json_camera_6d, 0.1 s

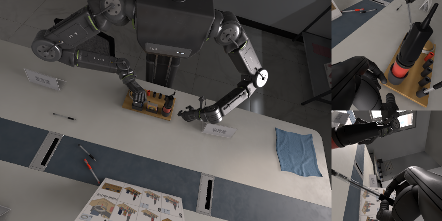R -134 -34 791, -4 93 37, 85 23 -48, 1, tips 15 29 90, 16 47 92, 5 38 54, -9 36 47, -19 35 43. L 103 -7 877, -17 -38 91, 85 -52 -5, 11, tips 14 -23 90, 15 -56 91, 5 -36 62, -8 -33 56, -17 -33 50. Base. Camera 935, 14 -39 -91
{"right": {"position": [-0.134, -0.034, 0.791], "rotation": [0.528, -0.295, 0.796, 0.848, 0.225, -0.479], "gripper": 0.001, "thumb": [0.015, 0.029, 0.090], "index": [0.016, 0.047, 0.092], "middle": [0.005, 0.038, 0.054], "ring": [-0.009, 0.036, 0.047], "little": [-0.019, 0.035, 0.043]}, "left": {"position": [0.103, -0.007, 0.877], "rotation": [-0.493, -0.767, -0.411, 0.852, -0.521, -0.051], "gripper": 0.011, "thumb": [0.014, -0.023, 0.090], "index": [0.015, -0.056, 0.091], "middle": [0.005, -0.036, 0.062], "ring": [-0.008, -0.033, 0.056], "little": [-0.017, -0.033, 0.050]}, "base": [0.000, 0.000, 0.000]}

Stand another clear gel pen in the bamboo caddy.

{"right": {"position": [-0.098, -0.060, 0.797], "rotation": [0.388, -0.264, 0.883, 0.921, 0.082, -0.380], "gripper": 0.000, "thumb": [0.016, 0.033, 0.088], "index": [0.017, 0.041, 0.089], "middle": [0.005, 0.038, 0.053], "ring": [-0.009, 0.036, 0.047], "little": [-0.018, 0.035, 0.044]}, "left": {"position": [0.103, -0.007, 0.877], "rotation": [-0.493, -0.767, -0.411, 0.852, -0.521, -0.051], "gripper": 0.011, "thumb": [0.014, -0.023, 0.091], "index": [0.015, -0.056, 0.091], "middle": [0.005, -0.036, 0.062], "ring": [-0.008, -0.033, 0.056], "little": [-0.017, -0.033, 0.050]}, "base": [0.000, 0.000, 0.000]}
